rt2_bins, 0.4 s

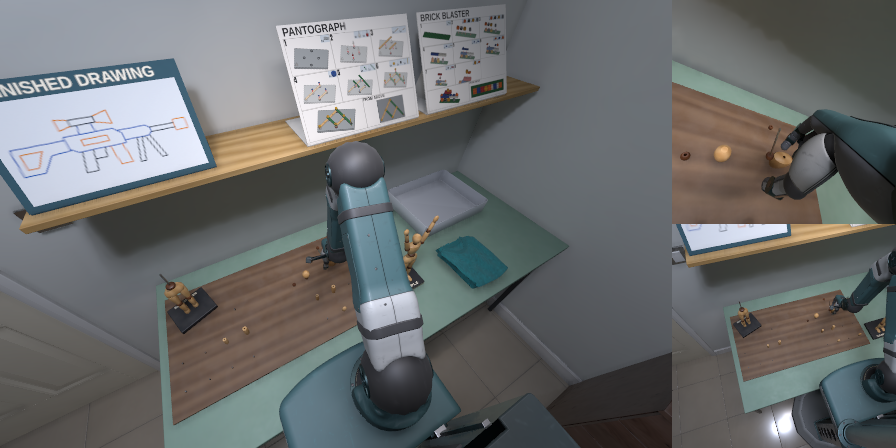R 529 -86 145, 5 13 -99, 91 -40 -1, 31, tips 15 15 124, 15 78 125, 6 44 74. Base. Head -28 47. Camera 11 136 947, 61 -32 -73, -46 -89 0

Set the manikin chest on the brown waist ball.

0 160 92 86 123 129 122 173 128 128 128 128 128 128 128 128 128 128 128 128 128 128
